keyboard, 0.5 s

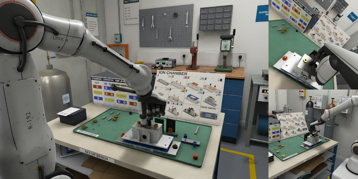R 52 386 781, 2 100 2, 45 -3 89, 0, tips 24 51 155, 26 80 157, 9 64 89, -15 61 79, -31 60 72. Base. Camera 491, -1 27 96, 100 3 0

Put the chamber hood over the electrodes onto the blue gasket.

> f10
